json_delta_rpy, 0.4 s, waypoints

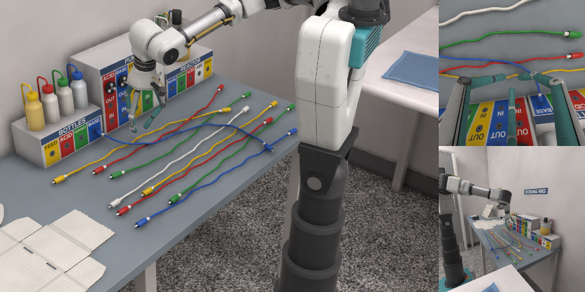R 603 -173 847, 17 -4 -98, 75 65 11, 29, tips 0 -21 200, 18 11 199, -18 10 199. Base. Camera -275 1092 1795, 37 -75 -55, -89 -46 3

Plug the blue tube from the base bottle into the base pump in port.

{"arm": {"position": {"x": -48.6, "y": -39.9, "z": -3.6}, "rotation": {"roll": 4.5, "pitch": 2.3, "yaw": -28.6}, "grip": 0.17, "index": {"index_x": 0.3, "index_y": -0.3, "index_z": 0.0}, "middle": {"middle_x": -0.3, "middle_y": 0.0, "middle_z": 0.4}}, "base": {"forward": 0.0, "left": 0.1, "turn_left": 0.0}}
